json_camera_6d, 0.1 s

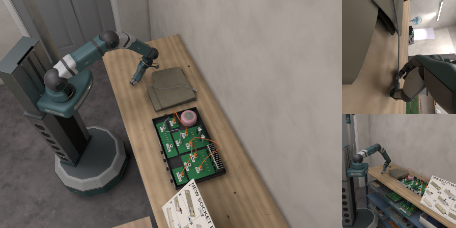R -254 -212 1828, -57 33 75, -28 77 -57, 6, tips 17 27 106, 19 53 108, 7 43 74. Base. Camera 1410, 0 -55 -83
{"arm": {"position": [-0.254, -0.212, 1.828], "rotation": [0.767, 0.537, 0.350, -0.284, 0.774, -0.566], "gripper": 0.006, "thumb": [0.017, 0.027, 0.106], "index": [0.019, 0.053, 0.108], "middle": [0.007, 0.043, 0.074]}, "base": [0.000, 0.000, 0.000]}

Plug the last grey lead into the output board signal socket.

{"arm": {"position": [-0.254, -0.212, 1.828], "rotation": [0.767, 0.537, 0.350, -0.284, 0.774, -0.566], "gripper": 0.002, "thumb": [0.017, 0.029, 0.106], "index": [0.019, 0.052, 0.108], "middle": [0.006, 0.043, 0.074]}, "base": [0.000, 0.000, 0.000]}
